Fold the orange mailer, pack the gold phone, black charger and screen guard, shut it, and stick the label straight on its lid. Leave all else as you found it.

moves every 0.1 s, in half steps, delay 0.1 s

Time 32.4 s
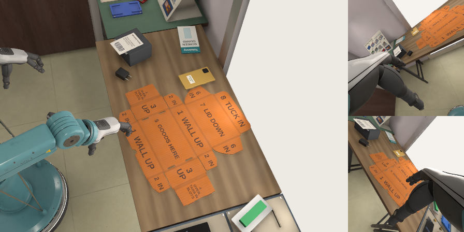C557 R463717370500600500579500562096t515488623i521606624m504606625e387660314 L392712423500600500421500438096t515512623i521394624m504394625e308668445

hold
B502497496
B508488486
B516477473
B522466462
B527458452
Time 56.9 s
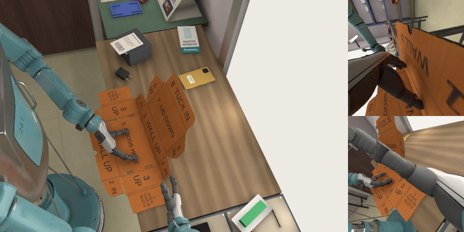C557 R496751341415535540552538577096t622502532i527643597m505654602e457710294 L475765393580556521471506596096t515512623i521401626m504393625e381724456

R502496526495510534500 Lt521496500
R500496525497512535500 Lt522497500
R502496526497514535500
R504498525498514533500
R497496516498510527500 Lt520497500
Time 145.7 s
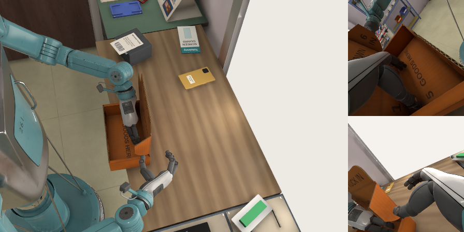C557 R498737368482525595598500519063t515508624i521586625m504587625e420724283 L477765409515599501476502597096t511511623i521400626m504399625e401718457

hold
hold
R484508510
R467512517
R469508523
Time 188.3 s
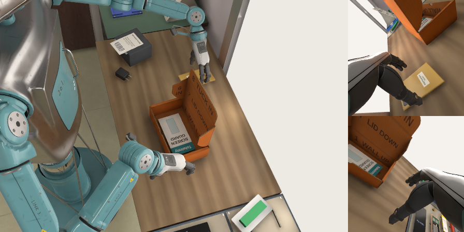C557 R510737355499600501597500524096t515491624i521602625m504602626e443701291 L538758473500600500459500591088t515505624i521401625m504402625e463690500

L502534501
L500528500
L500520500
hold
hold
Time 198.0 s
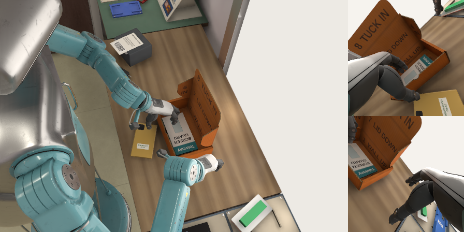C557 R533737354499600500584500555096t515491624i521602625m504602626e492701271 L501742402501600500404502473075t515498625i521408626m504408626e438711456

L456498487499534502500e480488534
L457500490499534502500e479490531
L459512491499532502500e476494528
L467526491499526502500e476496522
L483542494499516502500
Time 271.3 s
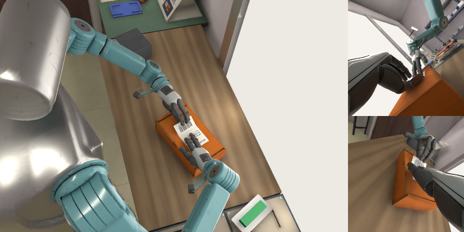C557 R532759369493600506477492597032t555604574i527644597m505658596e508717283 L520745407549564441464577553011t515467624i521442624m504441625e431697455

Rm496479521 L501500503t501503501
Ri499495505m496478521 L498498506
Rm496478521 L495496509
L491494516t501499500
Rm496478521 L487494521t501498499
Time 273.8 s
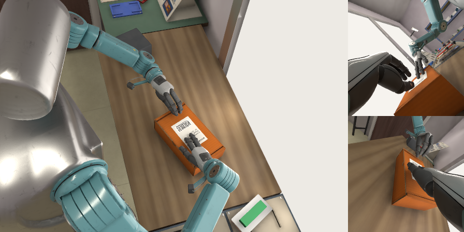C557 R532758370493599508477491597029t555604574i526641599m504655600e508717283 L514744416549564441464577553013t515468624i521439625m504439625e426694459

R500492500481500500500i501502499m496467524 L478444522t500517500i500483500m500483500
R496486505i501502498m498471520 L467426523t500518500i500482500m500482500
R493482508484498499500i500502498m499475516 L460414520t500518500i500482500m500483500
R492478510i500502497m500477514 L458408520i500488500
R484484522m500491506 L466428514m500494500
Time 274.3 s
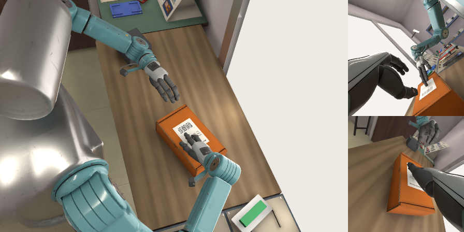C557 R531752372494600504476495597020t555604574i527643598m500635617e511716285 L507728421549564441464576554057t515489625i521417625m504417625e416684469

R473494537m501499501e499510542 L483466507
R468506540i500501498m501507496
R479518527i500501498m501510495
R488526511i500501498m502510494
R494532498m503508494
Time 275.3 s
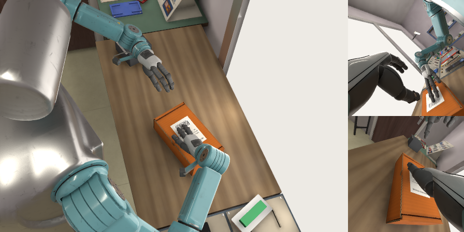C557 R526756379494600503476496597028t555604574i526641600m505652603e508719291 L503719422549564441464577553070t515496624i521411625m504411625e409678472

R506448481496500501500m501497503
R514450456501504504500m500503497
R522466427504510506500m499505494
R526480410508512507500m499505495e482480414 L500500500
R528484404510512508500e475478410
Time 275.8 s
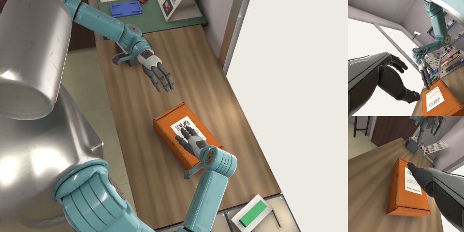C557 R528746370491600503480496598027t555604574i526641600m506650605e511715283 L503719423549564441464577553070t515496624i521411625m504411625e409678472

R528484404508510507500e472472413
R528486404508510507500e470468418
R528486404508512507500e468466426
R528486404508512507500e464470436
R520488427506510506500
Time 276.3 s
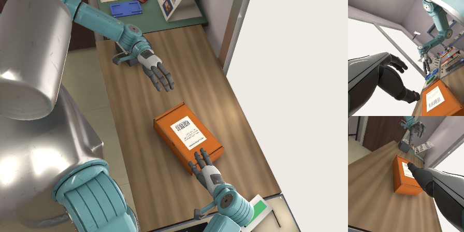C557 R535741345486598513491486599028t555604574i526641600m505653602e503708261 L503719423549564441464577553070t515496624i521411625m504411625e409678472

R509494465
hold
hold
hold
hold
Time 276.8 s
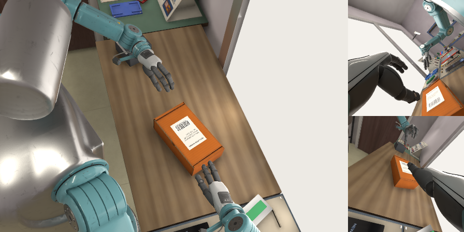C557 R538739335484597517496482598028t555604574i526641600m505653602e499705255 L503719423549564441464577553070t515496624i521411625m504411625e409678472

hold
L497500501
hold
hold
hold
R487508538497496497500
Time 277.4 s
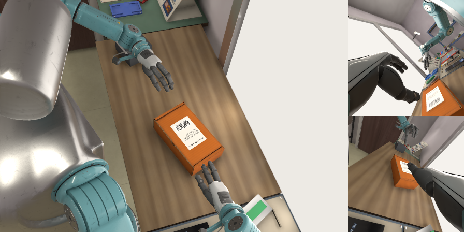C557 R538739335484597516495483598028t555604574i526641600m505653602e499705255 L502719423549564441464577553070t515496624i521411625m504411625e409678472

R475516576494492494500
R469516595492490493500
R469516595491490495500
R469516593492490493500
R469516593494490494500e519536584
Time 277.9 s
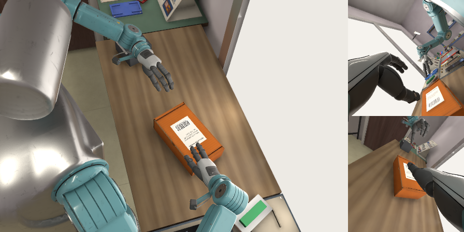C557 R531743355487599508487490599028t555604574i526641600m505653602e506710266 L502719423549564441464577553070t515496624i521411625m504411625e409678472

R467516594494490494500e512534590 L500498500
R467518592492490493500
R472520584492492493500 L500500500
R477524570495492496500
R484528541
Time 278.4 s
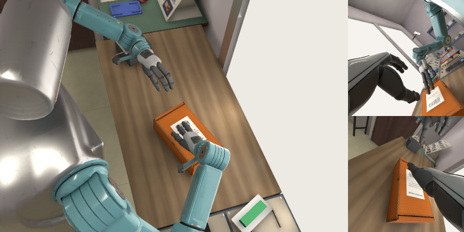C557 R523748379493600500478499598028t555604574i526641600m505653602e510717289 L503719423549564441464577553070t515496624i521411625m504411625e409678472

R494530513
R499530497500500500500
R501528496
R501526496
R500526494m499499501
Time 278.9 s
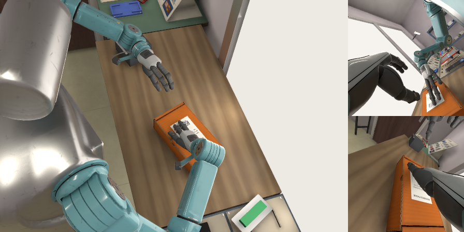C557 R522756382493600500477499597029t555604574i526641600m505655600e509719294 L502718423549564441464577553070t515496624i521411625m504411625e409678472

R499514496
R501498498m498496505
R501474503494500498500i501501498m498495506
R503454499i501502497m499495506
R508448477499504502500i500501499m500498502
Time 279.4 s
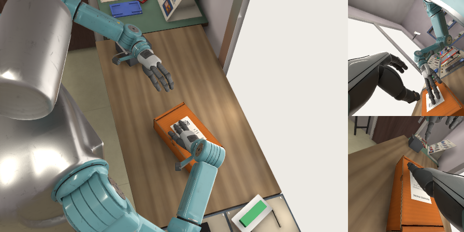C557 R522754382493600500477498597028t555604574i526641600m504653602e509719293 L503719423549564441464577553070t515496624i521411625m504411625e409678472

R515456448503506503500i500501499m501500499
R523468423506508506500e492486428
R528480410508510507500i500501498m500501499
R527486406508512507500
R529486406506510506500
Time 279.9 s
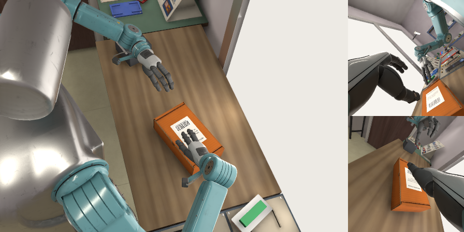C557 R527744365489599506484492598028t555604574i526642600m504653602e509715279 L503719423549564441464577553070t515496624i521411625m504411625e409678472

R529486406506510506500i500501499
R529486406508510507500i500501499
R527484406509512505500e461468432
R525486411507510504500i500501498
R516492444503506503500i500502497
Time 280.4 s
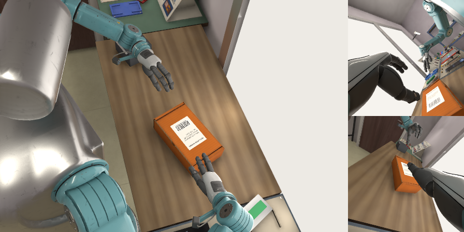C557 R535740340485598515495484599028t555604574i526641600m504653602e501706257 L503719423549564441464577553070t515496624i521411625m504411625e409678472

hold
hold
hold
hold
hold
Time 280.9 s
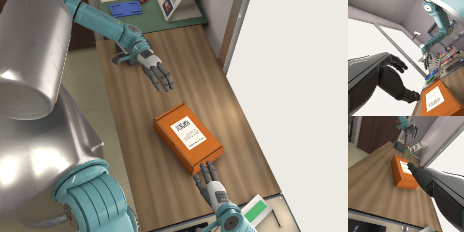C557 R536739336485597516496483598029t555604574i526643597m504653602e498704253 L502719423549564441464577553070t515496624i521411625m504411625e409678472

R500500500
hold
hold
hold
hold
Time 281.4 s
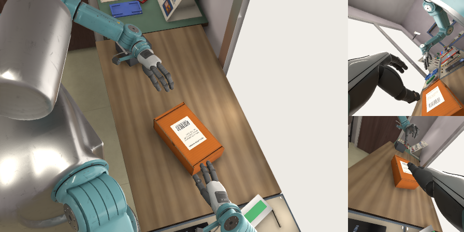C557 R536739335485597516496483598029t555604574i526643597m504653602e498704253 L503719423549564441464577553070t515496624i521411625m504411625e409678472

done
